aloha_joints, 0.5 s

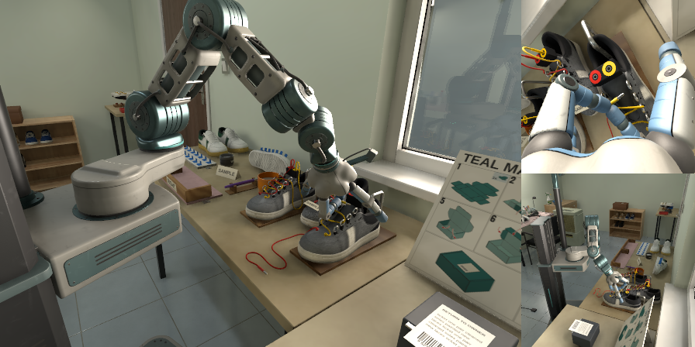R joints -14 98 38 104 -37 25 122, 446 -357 116, 55 -6 -83, -82 10 -56, 0, tips 0 -7 128, 108 0 150, 0 8 128, -108 0 150. Torso joints 587. Base. Camera -229 -583 456, 77 54 -35, 58 -82 0
[-0.240, 1.718, 0.660, 1.813, -0.646, 0.438, 2.136, 0.00, 0.000, -0.007, 0.128, 0.108, 0.000, 0.150, 0.000, 0.008, 0.128, -0.108, 0.000, 0.150, 0.587, 0.000, 0.000, 0.000]

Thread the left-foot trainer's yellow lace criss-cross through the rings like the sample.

[-0.231, 1.789, 0.774, 1.794, -0.781, 0.353, 2.026, 0.00, 0.000, -0.001, 0.122, 0.099, 0.000, 0.155, 0.000, -0.001, 0.120, -0.099, 0.000, 0.155, 0.585, 0.000, 0.000, 0.000]
